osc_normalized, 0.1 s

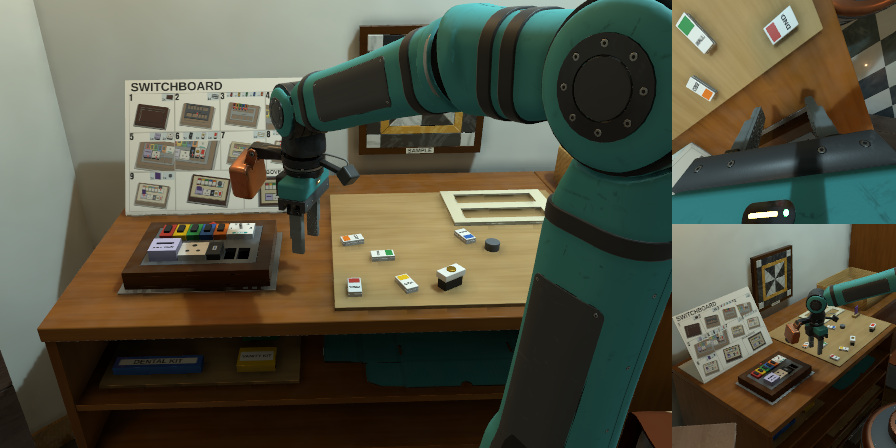R 445 300 865, 0 1 -100, -98 21 0, 57. Camera -379 145 1318, 88 11 -46, 12 -99 -1

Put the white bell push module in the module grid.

[-0.002, -0.138, -0.001, 0.000, 0.000, -0.129, -0.03]
